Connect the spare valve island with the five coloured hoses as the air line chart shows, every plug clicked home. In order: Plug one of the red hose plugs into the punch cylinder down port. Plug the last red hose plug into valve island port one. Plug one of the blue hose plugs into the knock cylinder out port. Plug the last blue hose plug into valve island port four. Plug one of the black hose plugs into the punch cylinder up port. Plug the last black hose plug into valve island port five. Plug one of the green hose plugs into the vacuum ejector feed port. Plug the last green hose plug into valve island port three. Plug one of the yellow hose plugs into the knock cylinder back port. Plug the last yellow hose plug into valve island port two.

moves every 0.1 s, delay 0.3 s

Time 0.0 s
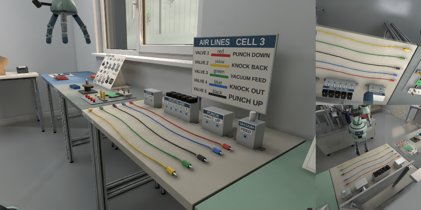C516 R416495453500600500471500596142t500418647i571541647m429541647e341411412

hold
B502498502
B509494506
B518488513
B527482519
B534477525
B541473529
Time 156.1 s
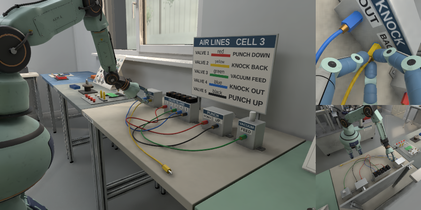C516 R481575539564561546575464444008t500492647i514508647m492509648e429461467

R496498497t500494500m496501500
R495496497t500501501m500500501
R495492496500501500500t500504501
R494486490500504500500
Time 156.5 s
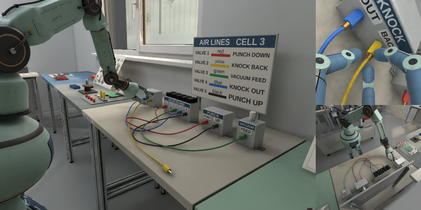C516 R479574537564561546575464444023t500479646i516509647m483509646e429460467

R495482482500508500500m501500500
R499484471500512500500m501500500
R503490459499515500500
R506495452499516500500
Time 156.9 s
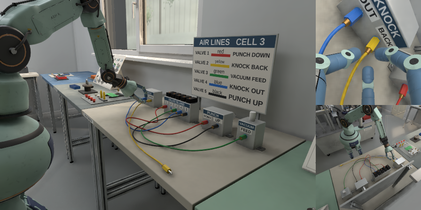C516 R477571535565561545573464443023t500480647i516509647m482509647e427456465

R509498448499517500500
R510500448499517500500
R510501447499517500500
R510500448499517500500
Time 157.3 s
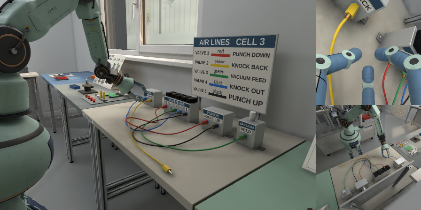C516 R478566518573562531561464429022t500481647i516509647m483509647e425449461

R510500447499517500500
R510501447499517500500
R510500447499517500500
R510500447499517500500
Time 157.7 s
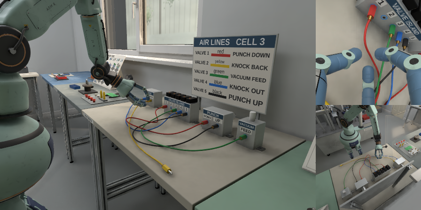C516 R483566495578562512542464417022t500481647i516509647m483509647e427445457

R510500448499517500500
R511500448499517500500
R510500448499517500500
R510501448499517500500
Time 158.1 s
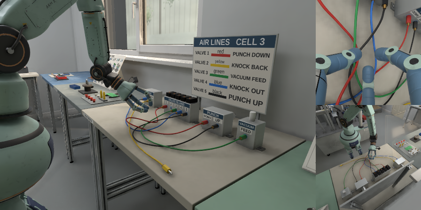C516 R487566471578562493521463409022t500481647i516509647m483509647e432443452

R510501448499517500500
R510500448499516500500
R510500449499516500500
R510500448499516500500
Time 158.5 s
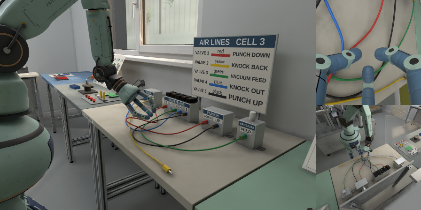C516 R492566448573562473498463407022t500481647i516509647m483509647e438441447

R510501448499516500500
R511503449499517500500
R510507451499517500500
R508512456499516500500
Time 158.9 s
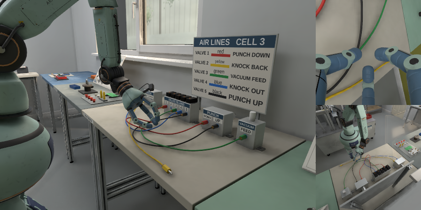C516 R496566425565562456476462411022t500481647i516509647m483509647e446441440

R507516463499516500500
R506515473499516500500
R504512482500515500500
R501506491500509500500
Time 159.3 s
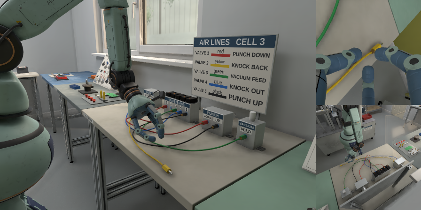C516 R500569403551562441455461420022t500481647i516509647m483509647e455444432

R500502498
hold
R500500500
R501500498
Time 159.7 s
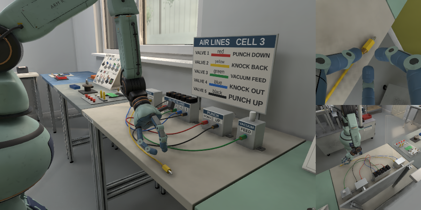C516 R502574394538562432440461431022t500481647i516509647m483509647e462450429

R503501492500499500500
R505503485
R506505482500498499500
R507506483
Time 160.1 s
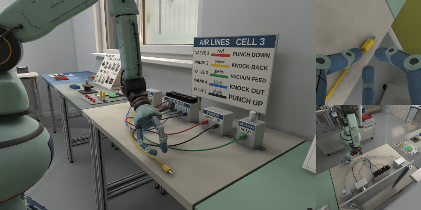C516 R502574393539562431440461431022t500481647i516509647m483509647e462450429

R506509486500498500500
R504512490
R503511494
R502508497
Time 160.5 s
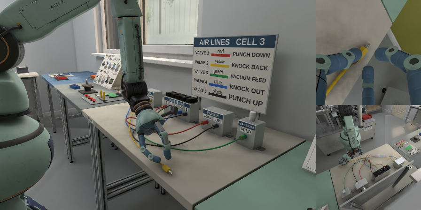C516 R505577386540562432441461429022t500481647i516509647m483509647e465451425

R500505499
hold
hold
hold
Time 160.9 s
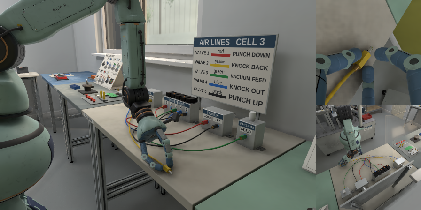C516 R506581383541562433442461429022t500481647i516509647m483509647e469455423

Rt500515498i497498500m511494498
hold
Rm511494498
Rt500512497m512492496
Rt500514494m512489494
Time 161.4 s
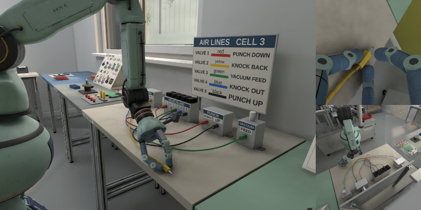C516 R506581383541562433442461429014t500487646i515509647m487508646e469456423

Rt500517492
Rt500518489
Rt500517488
Rt500516487
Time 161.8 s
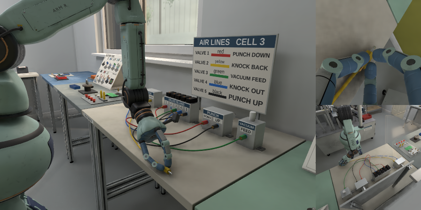C516 R506581383541562433442461429008t500494647i513507647m490510649e469456423

hold
hold
hold
R500493502
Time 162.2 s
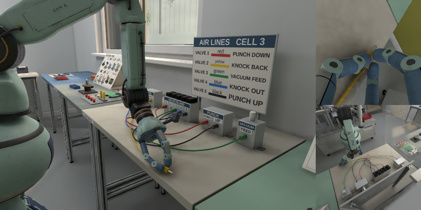C516 R506581383541562433442461429008t500496645i513507647m492514648e469456423

R500485504500498500500
R499477507500493500500
R499473512499488500500
R498475525499485500500
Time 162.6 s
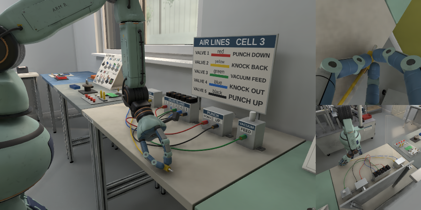C516 R506579384541562433442461429008t500496644i513507647m492514648e468455423

R497482539500484501500
R496490548500484501500
R496496552499485500500
R497500553499485500500
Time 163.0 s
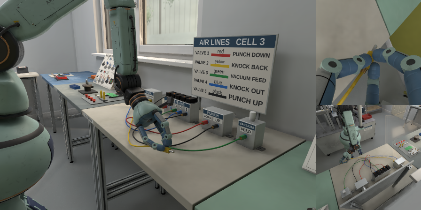C516 R505569392553561441456460419008t500496644i513507647m492514648e461445424

R497501553500484501500
R497500552500484501500
R496500552500484501500
R497500552500484501500
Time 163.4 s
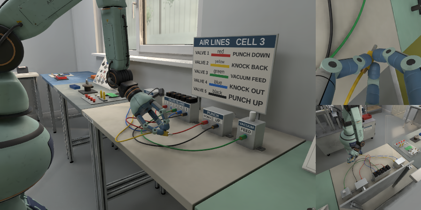C516 R504567416565561454477459412008t500497644i513507647m492515648e453442433

R497500552500485500500
R497500552500485500500
R497500552500484501500
R497500552500484501500
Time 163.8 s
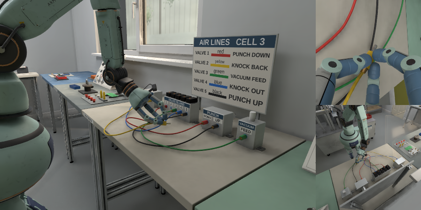C516 R502567439573562470499458409008t500497644i513507647m492515648e446443441

R496500552500484501500
R497500552500484501500
R498501551501484501500
R499503551501484501500
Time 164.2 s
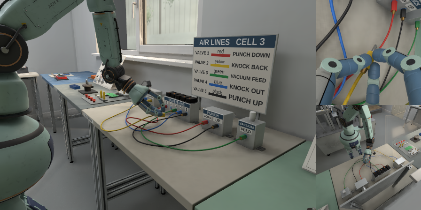C516 R501567463577562487520457412008t500497644i513507647m492515648e441444448

R502505548500484501500
R505510540500483501500
R508512531500484501500
R509512521500484501500
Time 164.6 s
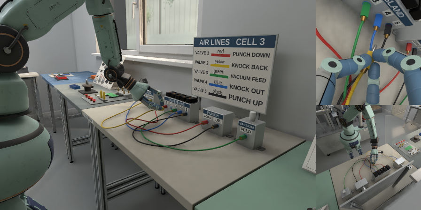C516 R500568486577563505540458419008t500497644i513507647m492515648e438446452

R507509513501485500500
R504506506501490500500
hold
hold
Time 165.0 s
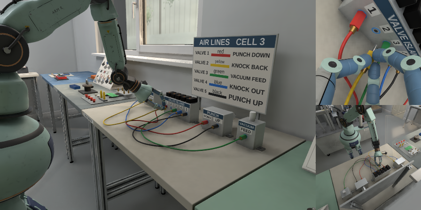C516 R503573499573564523559457431007t500497644i513507647m493515648e440451454

hold
hold
R502500501500500501500
R505500504499500501500
R506501505499500501500
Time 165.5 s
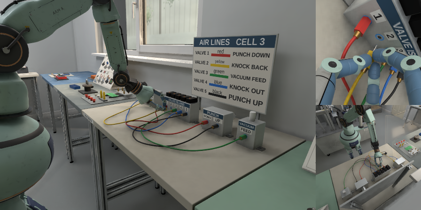C516 R503574500572564528562458434007t500497644i513507647m493515648e442452454

R506501505
R506500503
R505500502
R504500503
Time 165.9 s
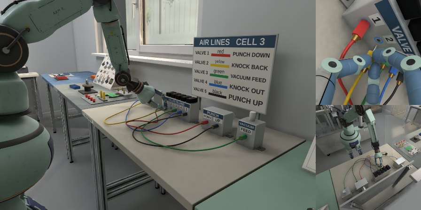C516 R505574501571565527563458435007t500497644i513507647m493515648e443453454

R504500503
R504500503
R505500503
R506500504500501500500
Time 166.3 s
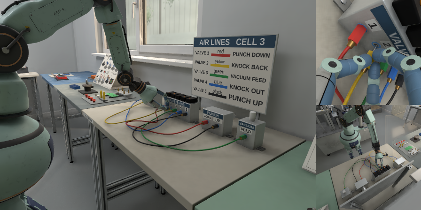C516 R507574503571565527563458435007t500497644i513507647m493515648e444454454

R506500504
R505500504500500500500
hold
hold
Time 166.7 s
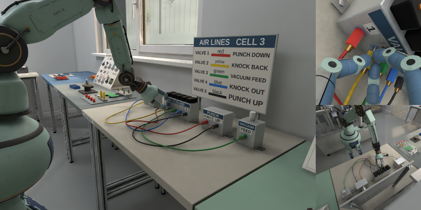C516 R508574503571565526563458434007t500497643i513507647m493515648e444454454

hold
hold
hold
Rt500493502m501494498
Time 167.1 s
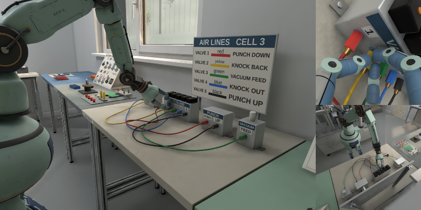C516 R509574504571566526563458434007t500497643i513507647m493515648e444455454

Rt500488499m490506500
Rt500490498m492505499
Rt500489498m493508499
Rt500491502m496502500
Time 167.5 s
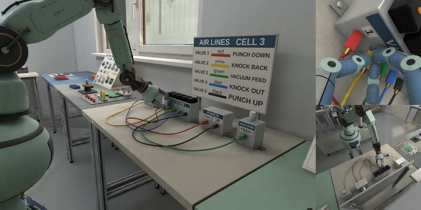C516 R509574504571565526563458434008t500494644i513507647m492513648e444455454

Rt500489505i500501500m499498501
Rt500490507m501496501
Rt500493507
Rt500496506
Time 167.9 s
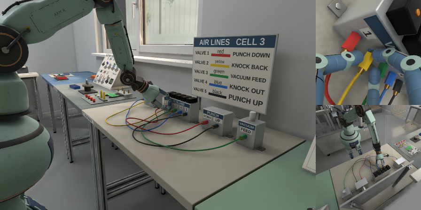C516 R510574504571565526563458434022t500483642i513507647m485519647e444455454

hold
Rt500497502
Rt500497499
R500501500500499500500t500497496
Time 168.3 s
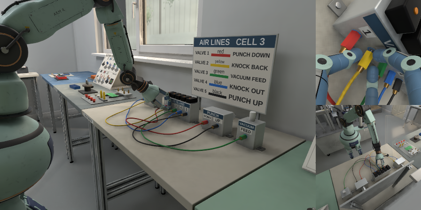C516 R509573504571565527563458435020t500482648i513508647m486516648e444454454

R497502496503495500500t500495495
R494503491505490500500t500495495
R493503488506488500500t500498496
R493503489507488500500t500501501m499498500
R495502493t500502504m497496499
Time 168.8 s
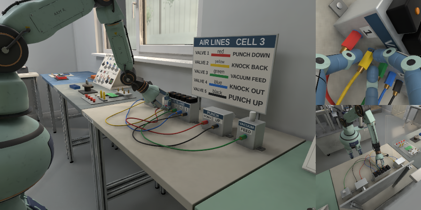C516 R509574504570565530565459436021t500482644i513508647m486516648e445454453

R498501497501497500500t500501505m496496499
Rt500501503
Rm497498500
Rt500508501m507493500
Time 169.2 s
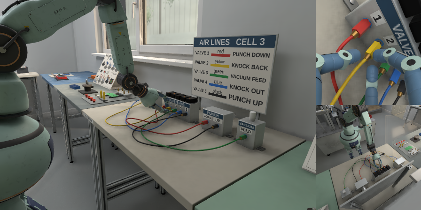C516 R506575500564562545574464443021t500480643i513508647m486514647e449453449

Rt500511500m508493500
Rt500510500m509494500
hold
hold
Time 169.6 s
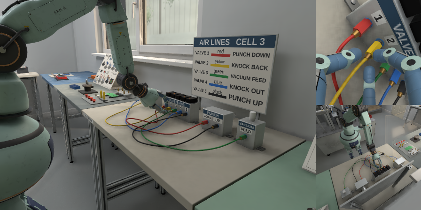C516 R506575500564562546575464444019t500482647i513508647m484510647e449453448

Rm506496498
Rm508495497
Rt500503499m509494496
Rt500505498m510494495
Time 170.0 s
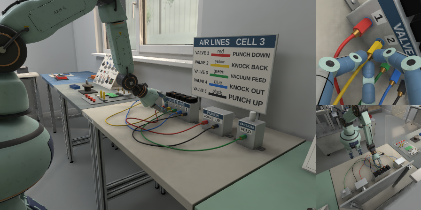C516 R506575499564562546575464444008t500490647i513508647m491506648e449453448

Rt500508497m511494493
Rt500510496m512494492
Rt500511495m513494491
Rt500511494
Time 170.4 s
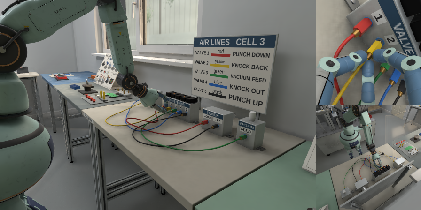C516 R506575499564562546575464444007t500490648i513508647m492504648e449453448

Rt500511494m513492491
R503499501
R504499502
R506499503
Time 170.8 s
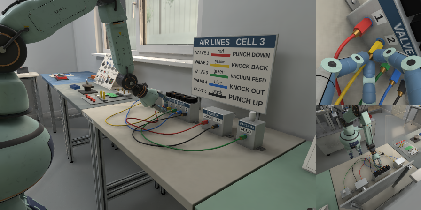C516 R506575499564562546575464444005t500493646i513508647m493506647e449453448

R507499504t500499500m501497500
R509499506t500498501m501496501
R510499507t500497501m501494501
R510500507501500500500t500501499m506495499
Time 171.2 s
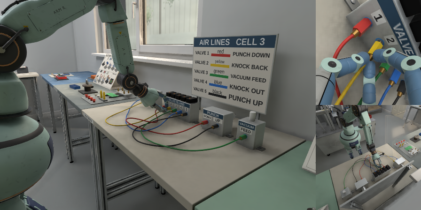C516 R506575499564562546575464445005t500493646i513508647m493506646e449453448

R508501506t500506497m512495496
R509500507t500510496m516495492
R511501508
hold
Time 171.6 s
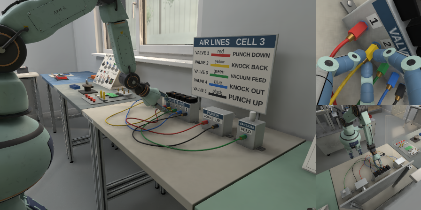C516 R508574501563562546575465444011t500487648i513508647m488504649e450453448

Rt500507498m508500495
Rt500509497m511500494
Rt500512496m514500492
Rt500513495m518496490
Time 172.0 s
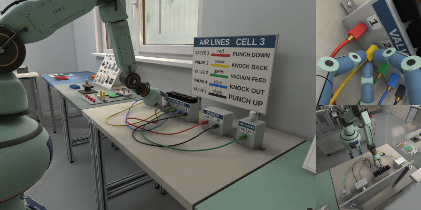C516 R508574501563563546576465445010t500489647i513508647m488505649e450454448

R507500503t500514495m520494490
R505500501t500514494m517493492
R502500499
R499500497
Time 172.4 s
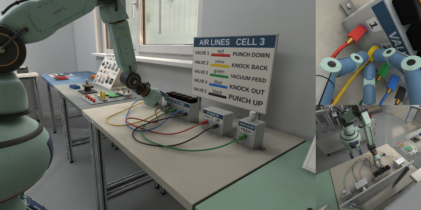C516 R509575502563563546576465445009t500492647i513508647m489508647e450454448

R497500496
R497500496t500498499m502491498
Rt500496498m500485498
Rt500495498m500481497
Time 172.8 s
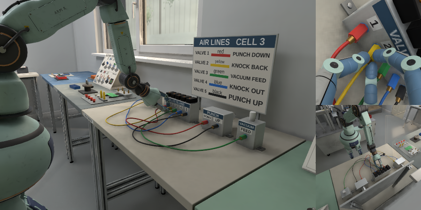C516 R508575501563562546575465444007t500494647i513508647m492511648e450453448

Rt500497497m500481496
Rt500502497m498483496
Rt500506499m498487497
R499502501t500506501m497493498
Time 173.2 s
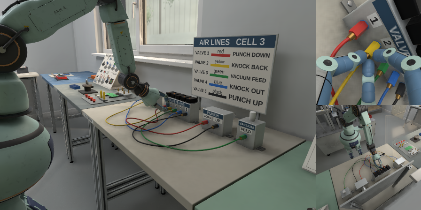C516 R508574500564562546575465444007t500488646i513508647m494502646e450453448

Rt500492501i505502500m487512500
R499502501t500476500i515508500m474520499
Rt500463499i525514500m461529497
Rt500460499i532518500m459528497
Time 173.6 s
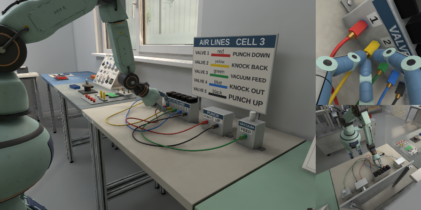C516 R507574500564562546575464444007t500489647i513508647m492499646e450453448

Rt500456498i535520500m452530493
Rt500446494i535520500m447532488
R499500500t500448489i537522497m452529483
Rt500462489i540524494m466521483
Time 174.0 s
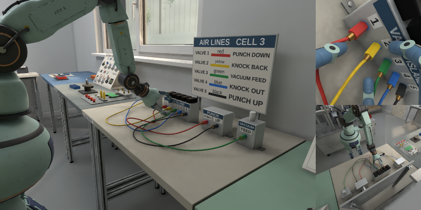C516 R508574501564562546575465444074t500456646i537521647m458524645e450453448

Rt500478490i544528487m483510488
Rt500486493i546530483m495502496
Rt500491495i548531479m503497503
Rt500493496i551533476m507494507
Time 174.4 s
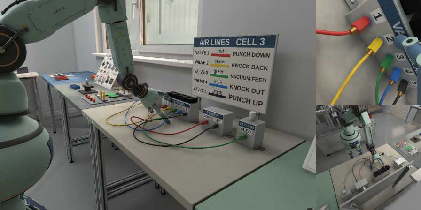C516 R506575499564562546575464444142t500414644i543523653m408555632e449453448

Rt500496498i553534473m511491510
Rt500497499i554534471m513489511
Rt500497499i554534468m515488511
Rt500497499i554534466m515487510
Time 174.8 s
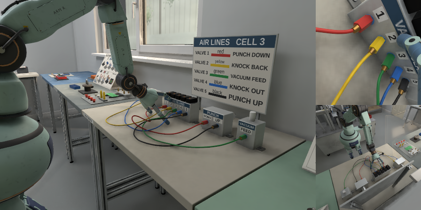C516 R505575498564562545575464444142t500414644i547526652m410554634e449453448

Rt500497500m514486509
R508497508t500497499m511488506
R508495508t500497499m508489504
R507492507i547529466m504491502
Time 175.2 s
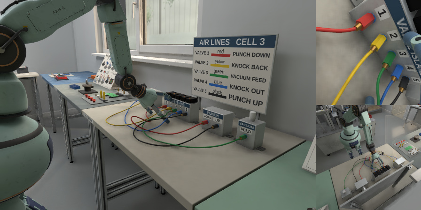C516 R505575498564562545575463445138t500418646i554531652m425546644e449453449

R504489505t500497499i526515477m501497501
R497483499i485490512m499501500
R494473496t500502501i474483522m498503500
R491466493i475484519m497505499
